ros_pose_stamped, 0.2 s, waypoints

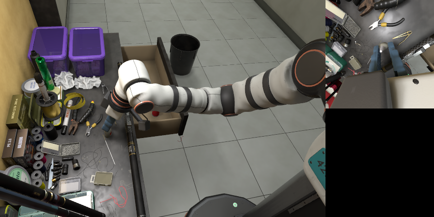R 465 -344 772, 37 -4 -93, -47 -87 -15, 22. Camera 446 64 1344, -21 -61 -77, -97 21 10
pose: {position: {x: 0.4651, y: -0.3442, z: 0.7723}, orientation: {x: -0.949, y: 0.252, z: -0.187, w: 0.028}}
gripper: {position: 0.0216}

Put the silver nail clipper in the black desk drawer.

pose: {position: {x: 0.4652, y: -0.3439, z: 0.7720}, orientation: {x: -0.949, y: 0.252, z: -0.188, w: 0.027}}
